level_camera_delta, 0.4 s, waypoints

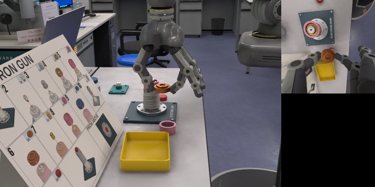R 51 305 894, 1 100 1, 96 -1 -26, 40, tips 0 -33 176, 30 101 174, 0 30 178, -30 101 174. Camera 427, -1 34 94, 100 2 0

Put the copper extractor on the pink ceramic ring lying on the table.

R512556462499500501485t500507498i500498501m500490497r500495502
